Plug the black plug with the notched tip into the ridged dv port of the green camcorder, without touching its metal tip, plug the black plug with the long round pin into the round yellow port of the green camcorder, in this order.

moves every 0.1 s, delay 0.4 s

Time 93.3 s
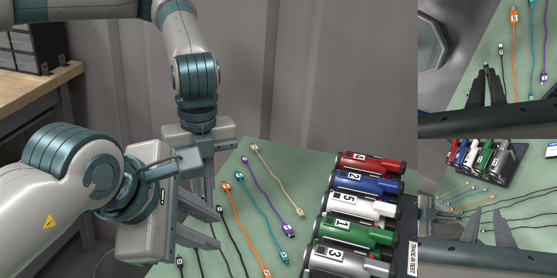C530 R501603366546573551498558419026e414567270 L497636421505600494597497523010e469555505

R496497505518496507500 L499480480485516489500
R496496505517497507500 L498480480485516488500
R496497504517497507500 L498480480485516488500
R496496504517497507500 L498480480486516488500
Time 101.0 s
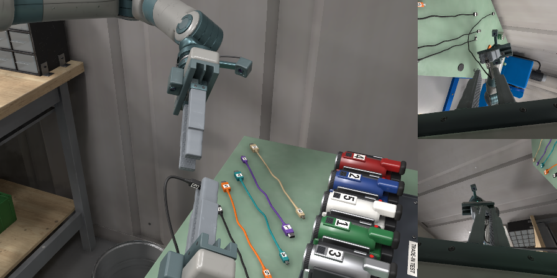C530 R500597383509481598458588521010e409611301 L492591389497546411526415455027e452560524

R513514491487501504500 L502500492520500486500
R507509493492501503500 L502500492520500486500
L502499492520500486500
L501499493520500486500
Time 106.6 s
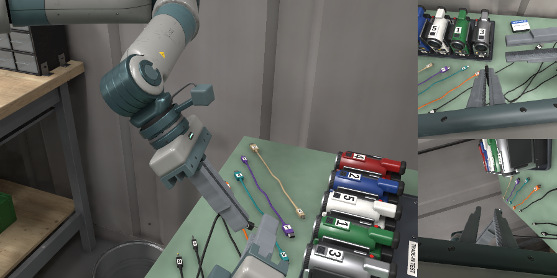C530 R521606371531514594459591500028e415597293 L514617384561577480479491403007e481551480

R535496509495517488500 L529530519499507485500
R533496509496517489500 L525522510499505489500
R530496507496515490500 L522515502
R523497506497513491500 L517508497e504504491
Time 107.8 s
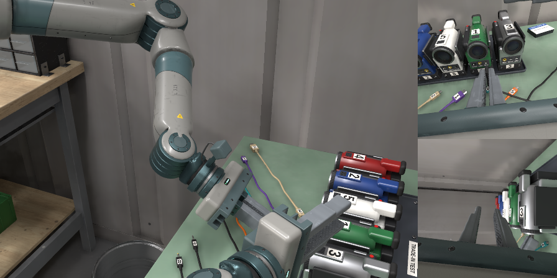C530 R548605379571508570489599500028e418601306 L537639397580550466461500408007e471569495

hold
L499498499
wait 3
L501498499
L503498499501500500500
L505498498
L505499497
L506499496
L507498496
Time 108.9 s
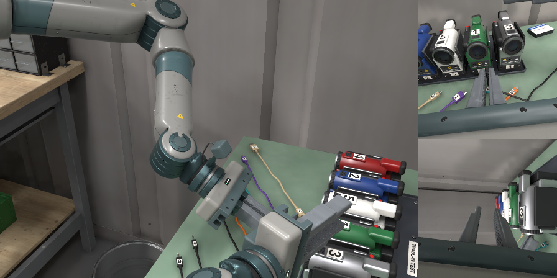C530 R548605379571508570489599500028e418601306 L537639396580550466461500408007e471569495

L509498495
L510498495
L510498495
L509498495
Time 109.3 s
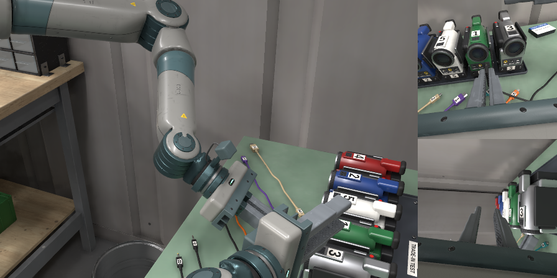C530 R548605379571508570489599500028e418601306 L539639396580551467461500408007e472569494

R499499500 L505498497
L502498498
L500498499
R499499499 L498498500
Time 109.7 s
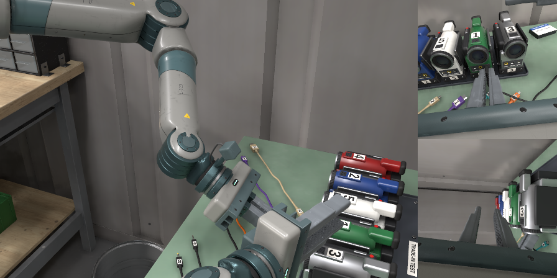C530 R548605379571508570489599500028e418601306 L541639395579551467461500408007e473569493

L497498500
hold
R497498499
L498498499
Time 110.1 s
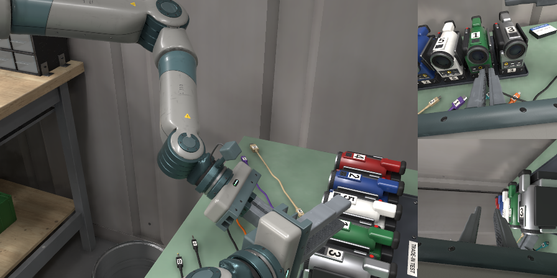C530 R548605379571508570489599500028e418601306 L541639395579551467461500408007e473569493

R498498499
hold
L497498499500500499521
hold
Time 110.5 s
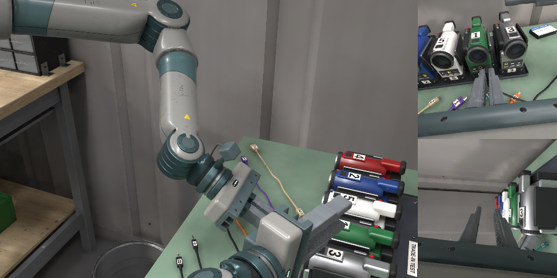C530 R548605379571508570489599500028e418601306 L541639395580551467461500408007e472569494

L498498500
R498498500
L498498501
L495496501
L489492504499499501500
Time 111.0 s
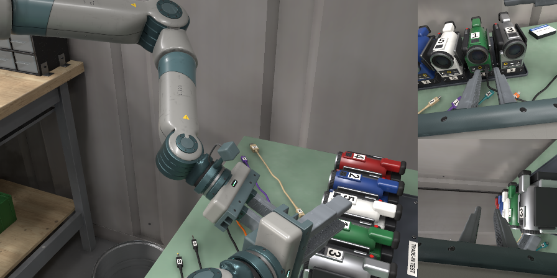C530 R548605379571508570489599500028e418601306 L540639395580550467461501408028e472569494

L481487507499498501500
L474482510498495502500
L468478513497490504500
L468478513495486506500
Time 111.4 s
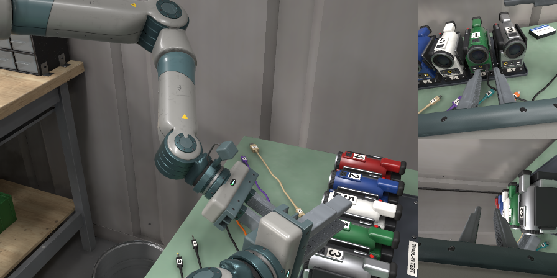C530 R548605379571508570489599500028e418601306 L540638396580550467462501408028e472569494

L471483511494482507500
L477490509494480508500
L481495506493478508500
L484498504493478509500e511505477
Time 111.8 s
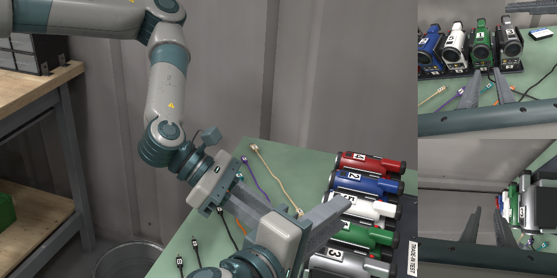C530 R548605379571508570489599500028e418601306 L531633399581552471468497405028e471568498

L484498504493478509500
L484498504493478509500
L484498504493478508500
L484499503493478508500
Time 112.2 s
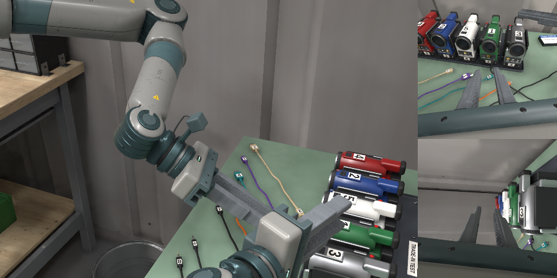C530 R548605379571508570489599500028e418601306 L524630403580557485491487401028e472568495

L484499503493478509500
L483499503493478509500
L483499503493478509500
L483499503493478509500
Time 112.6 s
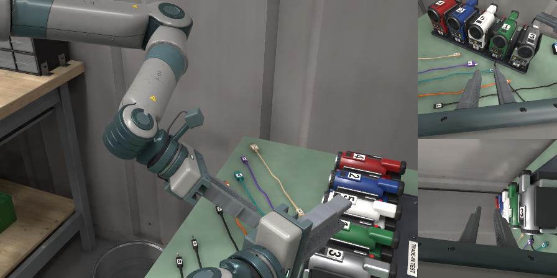C530 R548605379571508570489599500028e418601306 L519629404576565499517479404028e475570488

L484499502493478508500
L483499500493478509500e506500481
L483500499493478509500e508492481
L484500498493478509500e511480482
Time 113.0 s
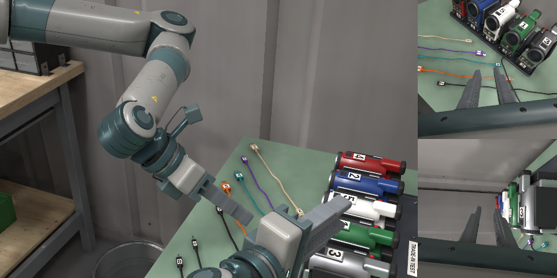C530 R548605379571508570489599500028e418601306 L514630405567573512542475413028e476573482

L484500498493478509500e511476484
L484500497493478509500e511472484
L483499496493478509500e509474488
L483499496493478509500e508473489
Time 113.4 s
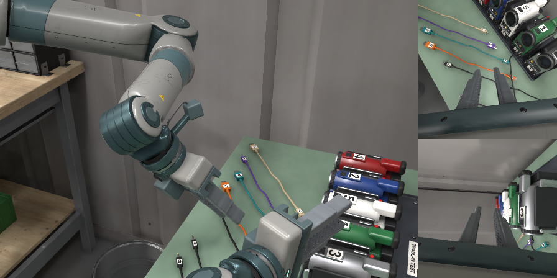C530 R548605379571508570489599500028e418601306 L509630406555581521565474429028e478573477

L483499496493478509500e507472490
L484500496493478509500e505478493
L484500495493478509500e503487496
L484500495492478509500e500500500
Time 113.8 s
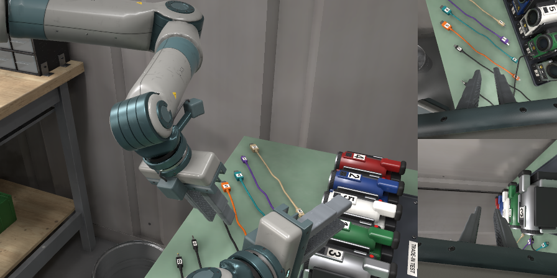C530 R548605379571508570489599500028e418601306 L504630405541587526583476450028e481565472

L484500495492478509500e499505502
L485503496492479509500
L487509497493479508500
L489514499493480508500
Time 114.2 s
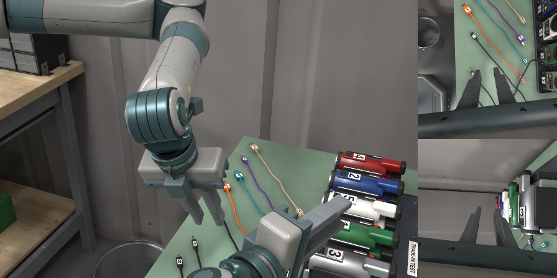C530 R548605379571508570489599500028e418601306 L499631404525593527595482474028e483557469

L492518500494480508500
L493518501494483507500
L496515501495487505500
L497510501497492503500
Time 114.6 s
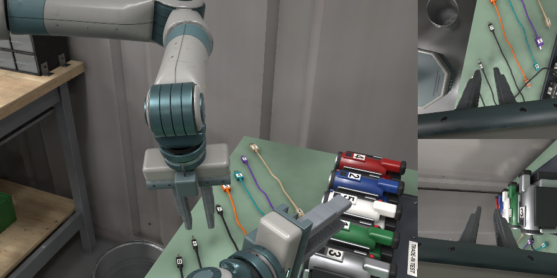C530 R548605379571508570489599500028e418601306 L495632403509597523600491500028e482559471

L498504500
hold
hold
L498502500
